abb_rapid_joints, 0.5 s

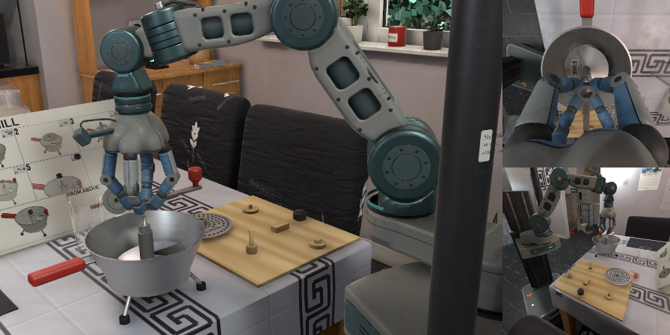R joints -21 -41 28 79 0 73 84, 420 446 187, 0 0 -100, 93 -37 0, 25, tips 0 -22 157, 22 0 157, 0 22 157, -22 0 157. Torso joints 526. Camera -532 543 550, 91 -28 -31, -31 -95 -3
MoveAbsJ [-21.1,-40.8,27.7,79.0,-0.5,73.5,83.9], vmax, fine, tool0;
g_MoveTo 24.8;
Set_thumb [0.0,-21.6,156.5];
Set_index [22.0,0.0,156.8];
Set_middle [0.0,22.2,157.1];
Set_ring [-21.9,0.0,156.8];
Set_torso [526.1];

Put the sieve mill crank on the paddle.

MoveAbsJ [-20.4,-41.7,29.4,82.2,-0.2,68.6,83.9], vmax, fine, tool0;
g_MoveTo 9.9;
Set_thumb [0.0,0.1,144.9];
Set_index [-10.3,0.0,136.8];
Set_middle [0.0,-10.2,136.6];
Set_ring [9.1,0.0,137.7];
